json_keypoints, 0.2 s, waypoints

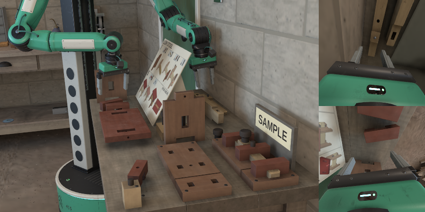R 368 -248 83, -18 6 -98, -29 -96 -1, 110. L 643 42 83, 7 9 -99, -61 -78 -12, 56. Base. Camera 1523 -1335 495, -61 73 -30, 78 63 -4
{"right": {"points": [389.5, -255.9, 201.0, 387.3, -186.2, 83.7, 349.2, -310.5, 82.6]}, "left": {"points": [634.2, 30.6, 202.3, 619.9, 12.0, 78.7, 666.1, 71.4, 87.6]}, "base": [0.0, 0.0, 0.000]}

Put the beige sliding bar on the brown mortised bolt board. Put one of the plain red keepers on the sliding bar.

{"right": {"points": [389.5, -255.6, 202.0, 387.3, -185.9, 84.7, 349.3, -310.2, 83.6]}, "left": {"points": [633.4, 31.0, 203.3, 619.1, 12.4, 79.6, 665.3, 71.8, 88.6]}}
